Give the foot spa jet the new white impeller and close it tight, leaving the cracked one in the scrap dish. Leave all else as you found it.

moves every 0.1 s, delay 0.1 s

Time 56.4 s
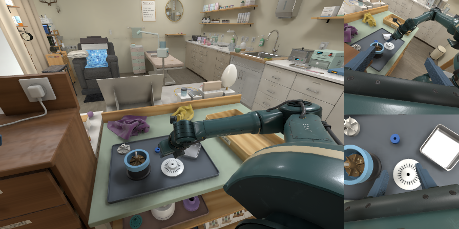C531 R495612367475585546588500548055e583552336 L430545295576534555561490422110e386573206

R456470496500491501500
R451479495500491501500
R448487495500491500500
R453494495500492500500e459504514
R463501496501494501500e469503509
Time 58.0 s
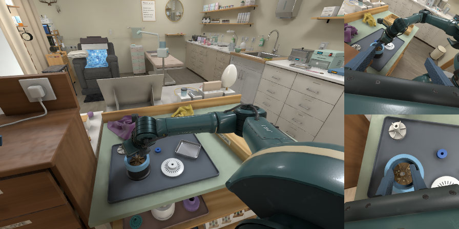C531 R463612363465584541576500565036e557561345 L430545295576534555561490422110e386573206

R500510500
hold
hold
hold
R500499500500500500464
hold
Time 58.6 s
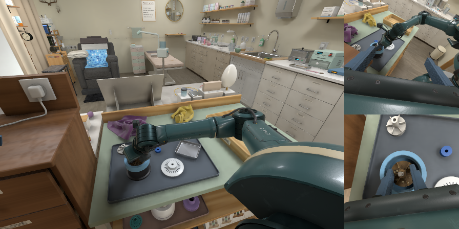C531 R463617363465584541576500565036e557563345 L430545295576534555561490422110e386573206

hold
hold
hold
hold
R500495500
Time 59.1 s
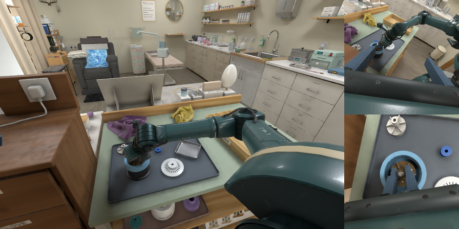C531 R463617363465584541576500565017e557563345 L430545295576534555561490422110e386573206

R500486500
R500477500
R500474500
R500473500
R500473500
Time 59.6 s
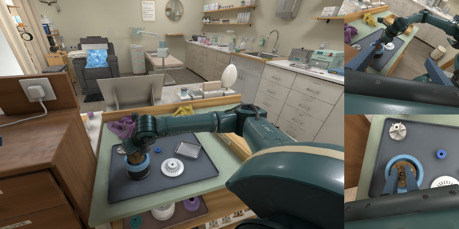C531 R463607362465584541576500565017e557560345 L430545295576534555561490422110e386573206

R503475502500501500500
R509479505500503500500e506488501
R520485511500505500500
R534494518500508500500
R544502524500510500500
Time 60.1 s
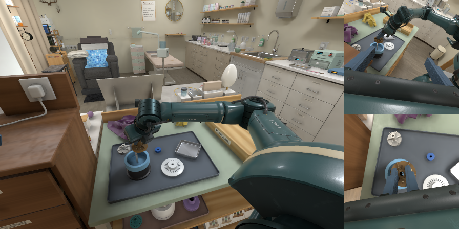C531 R469596366467584543579500561017e561555346 L430545295576534555561490422110e386573206

R547508525500511500500
R547511525500511500500
R546514524500511499500
R546517524500511499500
R545520523500511500500
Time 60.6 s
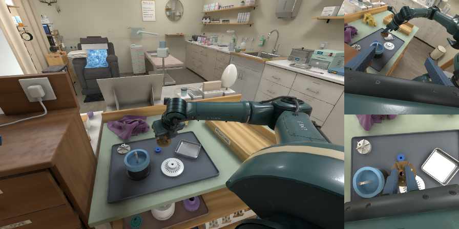C531 R492602379476584548590500545017e578552339 L430545295576534555561490422110e386573206

R544523523501511500500
R542526522501511500500
R538530520500511500500
R534535517500510500500
R525534512500509499500
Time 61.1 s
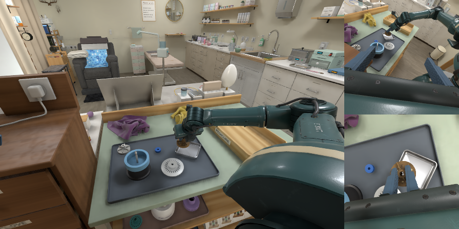C531 R514616391486584552597500526017e588550333 L430545295576534555561490422110e386573206

R514528506500506499500
R505520502500504500500
R501515500
R500510500
R500504500
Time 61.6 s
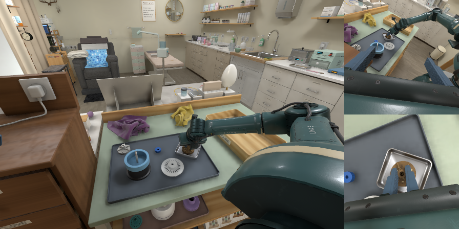C531 R519628393490584553598500518017e587553334 L430545295576534555561490422110e386573206

hold
hold
R500501500500500500519
hold
R500501500
hold
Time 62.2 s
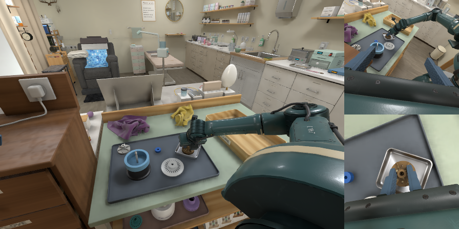C531 R519628394490584553598500518028e587553334 L430545295576534555561490422110e386573206

hold
hold
R499492500500499500500
R498479500500498500500
R492466500500496500500
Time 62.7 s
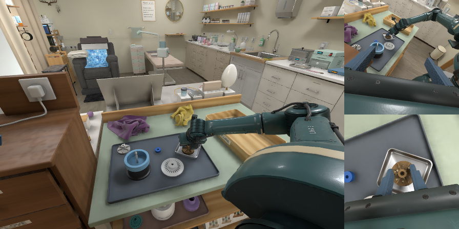C531 R519626393490584553598500519036e587553333 L430545295576534555561490422110e386573206

R479459500499494500500e498491503
R465462501499492500514
R454470501499491499500
R448480501499490499500
R444487501500491500500
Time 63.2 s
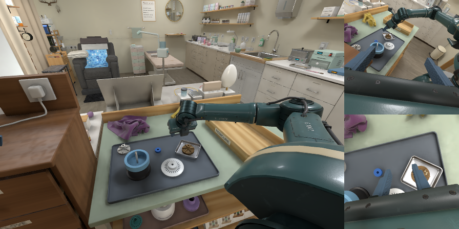C531 R503609393484585550595500531049e583551337 L430545295576534555561490422110e386573206

R443493501500491500500
R443497500500491500500e456507517
R443501500499491500500
R443503501499491500500
R443507501499491500500
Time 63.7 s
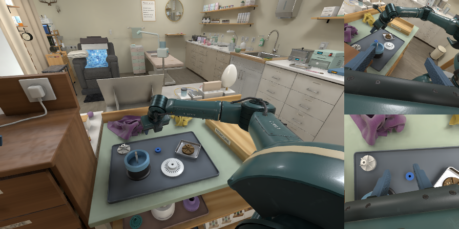C531 R473606393476586546589500547050e561556345 L430545295576534555561490422110e386573206

R444510501500491501500
R445514500500491501500
R447518500500491500500
R455521500500491500500
R469523500500493500500
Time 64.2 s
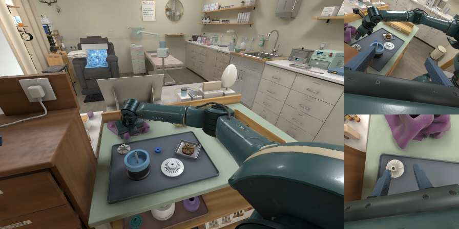C531 R444613393469586541580500561050e535561347 L430545295576534555561490422110e386573206

R484519500500496500500
R494509500
hold
R500500500
hold
R500505500500500500486
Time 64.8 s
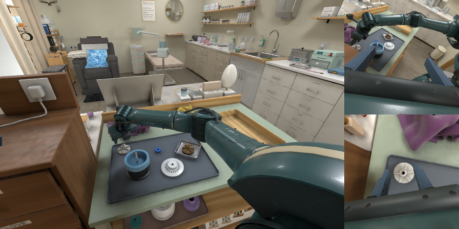C531 R438618393467586539576500565050e526564345 L430545295576534555561490422110e386573206

R499513500
R499518500
R499519499
R500517500
R500515500
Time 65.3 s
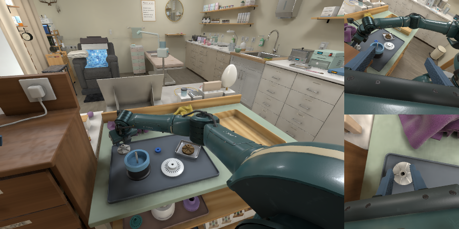C531 R438625393467586539576500565036e525566343 L430545295576534555561490422110e386573206

R500510500
hold
hold
hold
R500500500500500500464
hold
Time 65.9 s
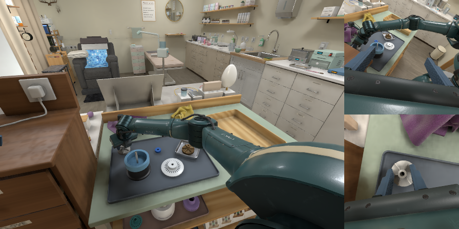C531 R437629393467586539576500565036e524568343 L430545295576534555561490422110e386573206

hold
hold
R500500500
hold
R500494500
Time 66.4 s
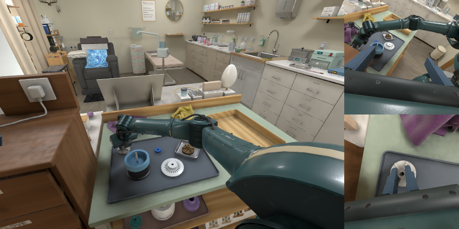C531 R437629393467586539576500565017e524568343 L430545295576534555561490422110e386573206

R500485500
R502472497
R506462492
R512458486
R516459480
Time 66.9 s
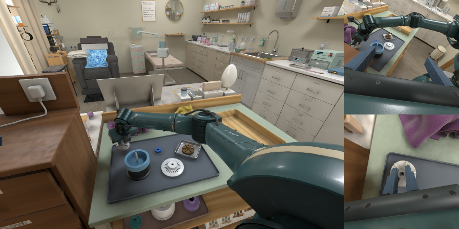C531 R439619391467586539576500565017e528564345 L430545295576534555561490422110e386573206

R521463474500499500500
R524467470
R527472467e532486503
R528476465
R528483465
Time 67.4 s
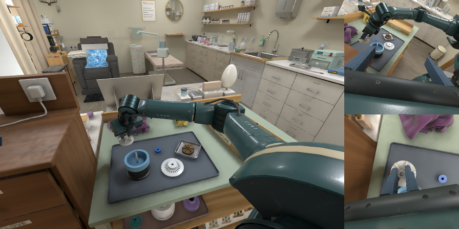C531 R450600378466586539576500565017e543557348 L430545295576534555561490421110e386573206

R527490466
R522499473
R513508483
R506511492
R502508497
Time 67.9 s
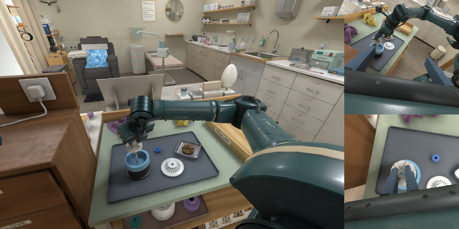C531 R462597363467586539576500565017e556555347 L430545295576534555561490421110e386573206

R500502500
hold
hold
hold
R501502500
R501504500
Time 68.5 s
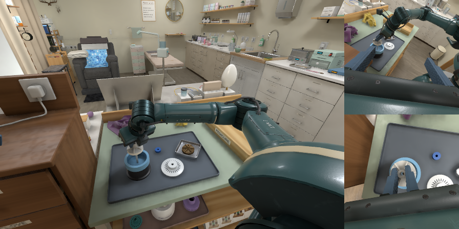C531 R463599363467586539576500565017e556555347 L430545295576534555561490422110e386573206

R501506500
R500507500
R500507500
R500507499
hold
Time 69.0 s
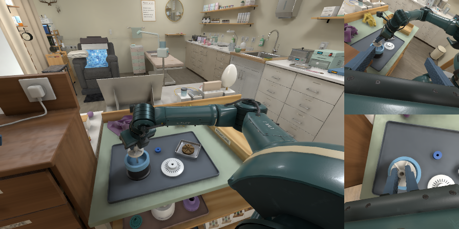C531 R463602363467586539576500565017e556557346 L430545295576534555561490422110e386573206

hold
hold
R500508500
R500517500
R500523500
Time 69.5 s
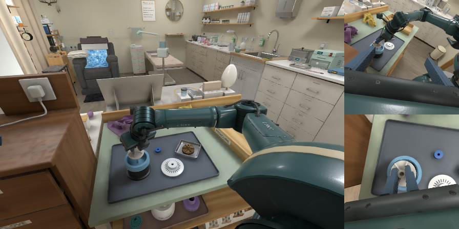C531 R463605363467586539576500565017e556557346 L430545295576534555561490422110e386573206

R500522500
R500520500
R500517500
R501514500
R500509500
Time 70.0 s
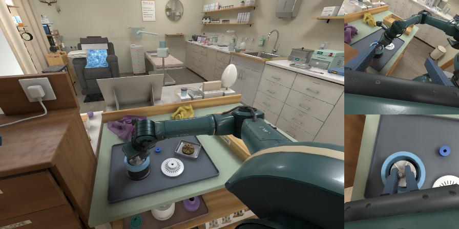C531 R463615363467586539576500565017e556562345 L430545295576534555561490422110e386573206

R500505500
hold
hold
R501502500500500500520
hold
hold
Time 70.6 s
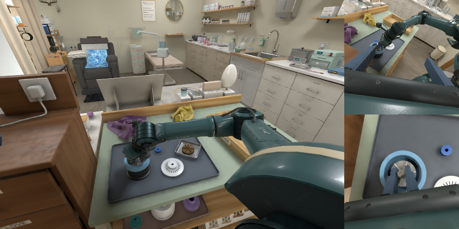C531 R463617363466586539576500565020e556563345 L430545295576534555561490422110e386573206

hold
R501499502e500496501
R501490501e500492502
R500478501
R500470500
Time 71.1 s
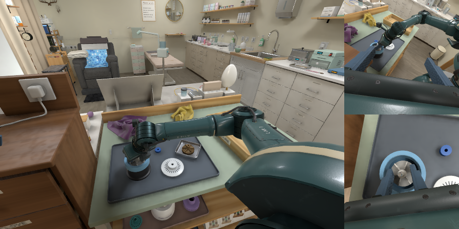C531 R463616363466586539576500565037e556561345 L430545295576534555561490422110e386573206

R503469500500501500500
R515476502500504500500
R528486503500506500528
R540498505500508500500
R547508505501509500500
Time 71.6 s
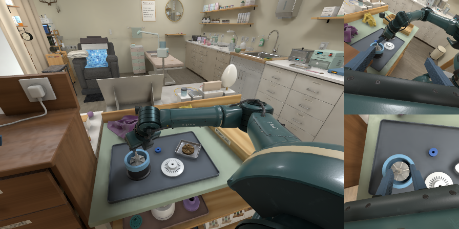C531 R469603363468586540579500562039e562556345 L430545295576534555561490422110e386573206

R548516505501510500500
R547521505500510500500
R543526504500509500500
R538529504500509500500
R526528503500508500500
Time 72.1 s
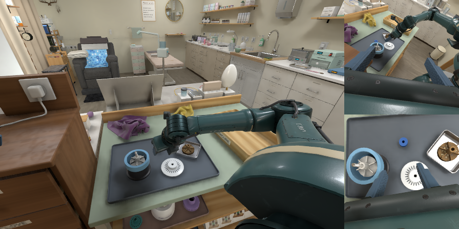C531 R493611366475585546588500547065e581553338 L430545295576534555561490421110e386573206

R515524502500506499500
R506514500
hold
R500500500
hold
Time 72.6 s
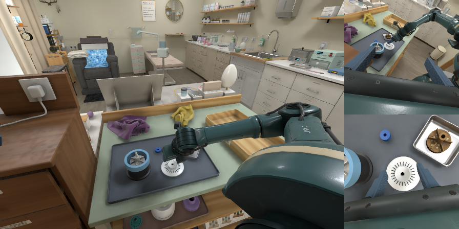C531 R500621367479585548592500540065e584554335 L430545295576534555561490422110e386573206

R499502500
R498509499
R498516499
R499519499
R499518500
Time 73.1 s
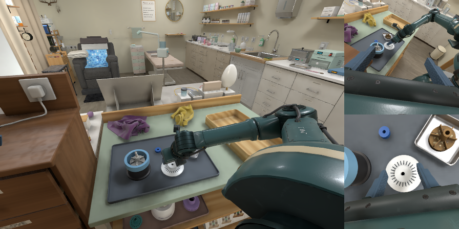C531 R500625367480586548592500540065e583555336 L430545295576534555561490422110e386573206

R499516499e496504502
R500512500e496501502
R500506500
hold
hold
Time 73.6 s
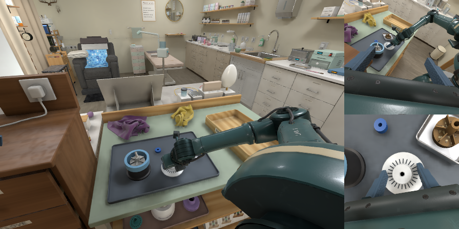C531 R499632367479586548592500540065e581557337 L430545295576534555561490422110e386573206

hold
R500500500500500500460
R500500500500500500460
R500500500500500500460
R500500500500500500460
R500500500500500500460
R500500500500500500461
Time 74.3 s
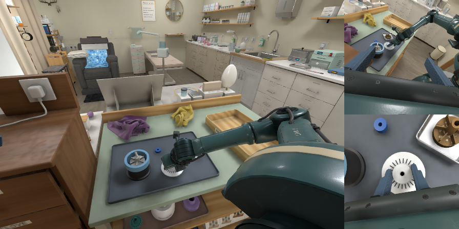C531 R499632367480586548592500540039e581557337 L430545295576534555561490422110e386573206

hold
hold
R500495500
R500485500500499500500
R497472500500497501500
R493461500500495500500
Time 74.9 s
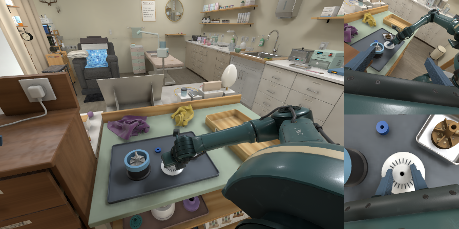C531 R499628367479585547591500541038e582556336 L430545295576534555561490422110e386573206

R486456499500493500500
R479456498500492500500
R471460497500492500500
R464464497500492500500
R459471497500492500500
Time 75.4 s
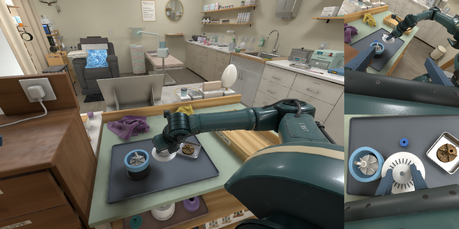C531 R489606365473585544585500552038e580552338 L430545295576534555561490422110e386573206

R455477496500492500500e463502517
R454485495500493500500e460502516
R455493495500493501500
R464503497500494501500
R479511498500496501500
